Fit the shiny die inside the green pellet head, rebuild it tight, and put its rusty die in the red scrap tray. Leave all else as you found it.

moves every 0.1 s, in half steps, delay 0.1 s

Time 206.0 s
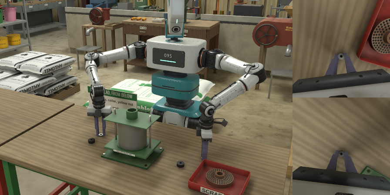C522 R435718657500600500600500493025e418628726 L571719594500600500492500400025e632617621

R501472498500498500500 L498472499500498500500
R504446493500488500500 L489448501500490500500
R508422486500478500500 L477428502502482501500
R518408474502472501500 L460416501502476501500
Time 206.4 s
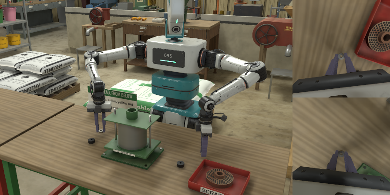C522 R436710656500600499600500499025e417625726 L569710594500600500498500400025e633615622

R524404465502466501500e509456467 L448412502501472498500e470462488
R526408459500462500500e513456462 L439414504501470498500e476472489
R528414458500462500500e520462460 L431418503500468500500e451466482
R531420455500464500500 L428424505502466501500e440456483
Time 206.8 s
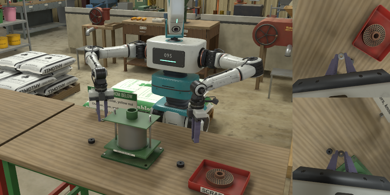C522 R441689648500600500597500525025e419616721 L558691595500600500519500402025e628609620

R530422452500464500500 L424424504500466500500
R532424453500462500500 L422428503500466500500
R535424450500462500500 L420430503502464501500
R536426444500462500500 L420432505502464501500
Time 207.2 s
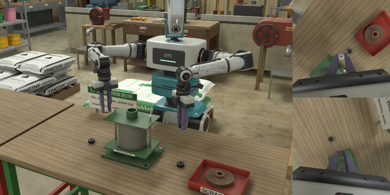C522 R448672637500600500585500552025e424609710 L541674595500600500545500411025e614600616

R537428442500464500500 L418434504500466500500
R542434439500466500500 L414438503498468501500e419464507
R540444438499470502500 L412442504499470502500e416466512
R532476453498478501500 L413452505500472500500
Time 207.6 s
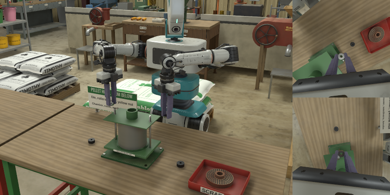C522 R457656624500600501568499573025e436602697 L522660596500600500566500425025e596593616

R519508470498486499500 L418464504500476500500
R506522485 L437490503499482502500
R501518496 L460514501499488502500
R502510499 L484522500
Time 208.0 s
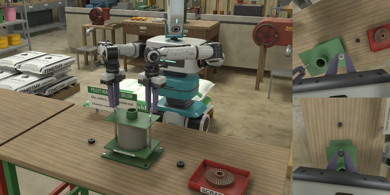C522 R460657619500600500561499579025e443602690 L506655597500600500578500437025e578590619

L496518499
L501510498
hold
hold
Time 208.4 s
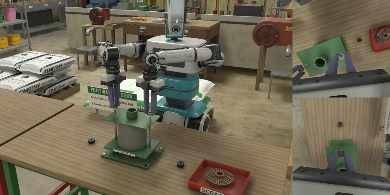C522 R461658618500600500562500579025e443603690 L505658596500600500579501438025e577592619

hold
R499504502 L500504500
R499508502 L500508500
R500512500e497500503 L500512500
R498516499e498502501 L500518500
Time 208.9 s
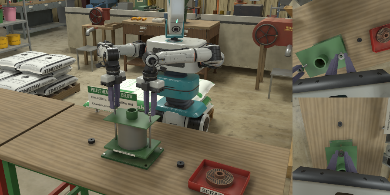C522 R461659619500600500562500579025e443603691 L505659596500600500579500438025e577592619

R498522499e498506499 L500524500
R500530500 L500528500
R500526500 L500524500e501504498
R500520500 L500520500
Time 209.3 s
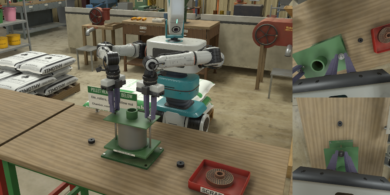C522 R461665619500600500562500579025e442604691 L505665596500600500579500438025e577595618

R500514500 L498514501
R500510500 L500512500
R500506500
hold
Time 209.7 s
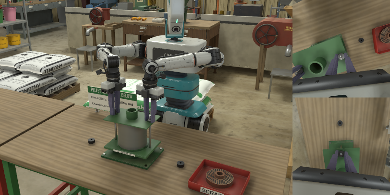C522 R461667619500600500562500579025e441606691 L505667596500600500579501438025e577596618

L500502500
hold
R500502500500500500519 L500502500500498500519
hold
L500502500500500500500
hold
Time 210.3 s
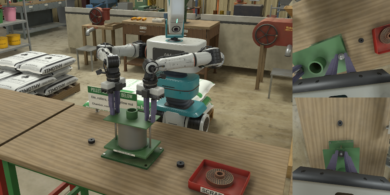C522 R461667619500600500562500579025e441606691 L505668596500600500579500439025e577596618

hold
hold
R500494500 L500496500
R500464500 L500484500
